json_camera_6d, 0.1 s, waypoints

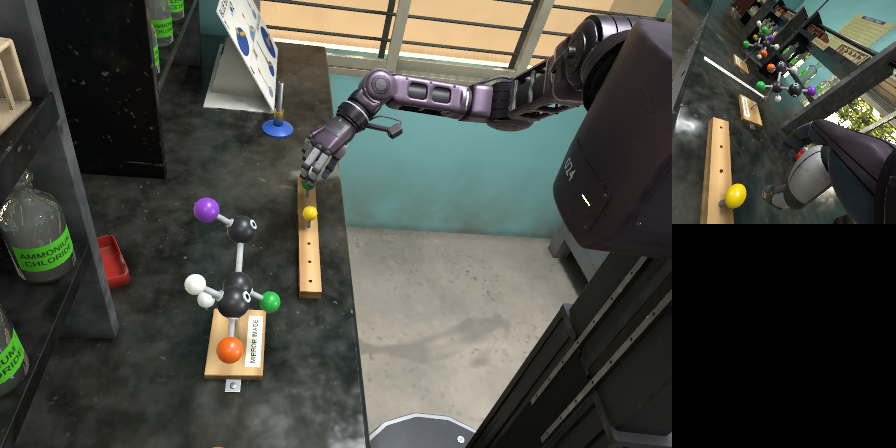R -35 -91 962, -40 77 50, -53 25 -81, 42, tips 12 12 104, 20 67 105, 5 67 105, -8 34 55, -18 33 50. Base. Camera 727, 13 -74 -66
{"arm": {"position": [-0.035, -0.091, 0.962], "rotation": [0.746, 0.588, -0.312, -0.534, 0.250, -0.808], "gripper": 0.042, "thumb": [0.012, 0.012, 0.104], "index": [0.020, 0.067, 0.105], "middle": [0.005, 0.067, 0.105], "ring": [-0.008, 0.034, 0.055], "little": [-0.018, 0.033, 0.050]}, "base": [0.000, 0.000, 0.000]}

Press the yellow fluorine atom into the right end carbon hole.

{"arm": {"position": [-0.035, -0.090, 0.961], "rotation": [0.746, 0.588, -0.311, -0.534, 0.250, -0.808], "gripper": 0.042, "thumb": [0.013, 0.011, 0.104], "index": [0.020, 0.067, 0.105], "middle": [0.005, 0.067, 0.105], "ring": [-0.008, 0.034, 0.054], "little": [-0.018, 0.033, 0.050]}, "base": [0.000, 0.000, 0.000]}
